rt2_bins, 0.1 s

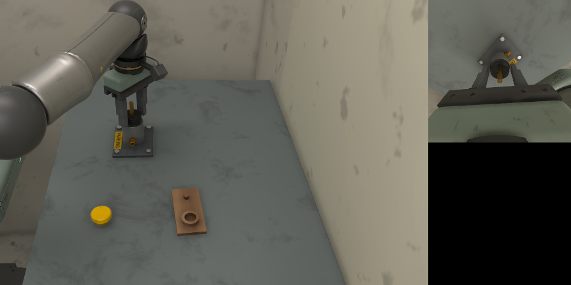R 415 81 79, 1 0 -100, -64 -77 -1, 49. Base. Camera 485 -790 684, 11 78 -61, 99 -8 6

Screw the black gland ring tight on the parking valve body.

0 128 128 128 128 128 129 172 128 128 128
